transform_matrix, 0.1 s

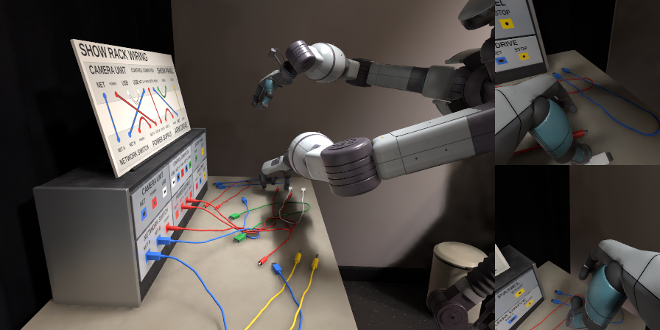R 774 -349 1142, 45 17 -88, 35 -94 0, 21, tips 24 29 134, 25 87 135, 9 54 92. L 701 -380 824, -6 -46 -89, -99 14 -1, 47, tips 21 -12 153, 21 -104 155, 9 -54 93. Base. Camera 698 960 1275, 8 -96 -26, -100 -8 -1
right matrix: 0.823 0.349 0.447 0.774 0.308 -0.937 0.165 -0.349 0.477 0.002 -0.879 1.142; gripper: 0.021; thumb: 0.024 0.029 0.134; index: 0.025 0.087 0.135; middle: 0.009 0.054 0.092
left matrix: -0.131 -0.990 -0.059 0.701 -0.877 0.143 -0.458 -0.380 0.462 -0.008 -0.887 0.824; gripper: 0.047; thumb: 0.021 -0.012 0.153; index: 0.021 -0.104 0.155; middle: 0.009 -0.054 0.093
base: 0.000 0.000 0.000

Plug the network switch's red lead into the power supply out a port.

right middle: 0.009 0.054 0.093
left matrix: -0.129 -0.990 -0.063 0.688 -0.879 0.143 -0.454 -0.367 0.459 -0.003 -0.889 0.823; thumb: 0.021 -0.011 0.153; index: 0.022 -0.104 0.154
